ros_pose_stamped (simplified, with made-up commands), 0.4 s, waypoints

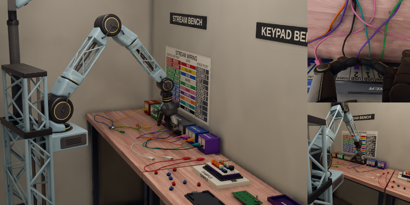R 738 -73 43, 18 -2 -98, 22 97 2, 9, tips 0 -17 157, 30 121 160, 0 15 160, -30 120 161. Base. Camera -900 -2158 818, 57 79 -23, 81 -58 1
pose: {position: {x: 0.7378, y: -0.0733, z: 0.0432}, orientation: {x: 0.112, y: 0.990, z: -0.002, w: 0.091}}
gripper: {position: 0.0086}
thumb: {thumb_x: 0.0000, thumb_y: -0.0169, thumb_z: 0.1572}
index: {index_x: 0.0303, index_y: 0.1213, index_z: 0.1599}
middle: {middle_x: 0.0000, middle_y: 0.0149, middle_z: 0.1597}
ring: {ring_x: -0.0303, ring_y: 0.1197, ring_z: 0.1610}
base: {forward: 0.0000, left: 0.0000, turn_left: 0.000}

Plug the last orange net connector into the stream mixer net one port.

pose: {position: {x: 0.7268, y: -0.0642, z: 0.0625}, orientation: {x: 0.113, y: 0.991, z: 0.000, w: 0.069}}
gripper: {position: 0.0188}
thumb: {thumb_x: 0.0000, thumb_y: -0.0226, thumb_z: 0.1578}
index: {index_x: 0.0303, index_y: 0.1245, index_z: 0.1571}
middle: {middle_x: 0.0000, middle_y: 0.0204, middle_z: 0.1598}
ring: {ring_x: -0.0303, ring_y: 0.1249, ring_z: 0.1567}
